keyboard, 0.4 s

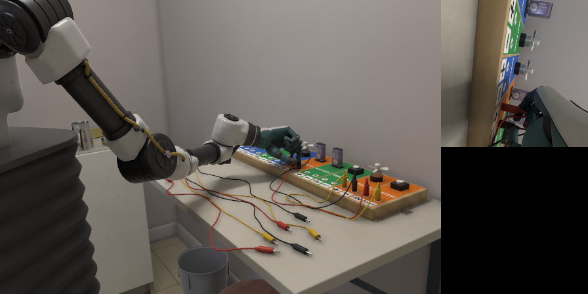R 204 347 1031, 74 50 -46, 57 -9 82, 4, tips 18 33 106, 18 60 107, 6 44 69, -10 41 61, -22 40 55. Base. Camera 1261, -1 28 96, 100 5 0

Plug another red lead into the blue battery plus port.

> a7 r36 w3 i2 q1 j7 z8 thumb 0 -1 -1 index -1 0 0 middle 0 0 2 ring 0 0 2 little 0 0 1
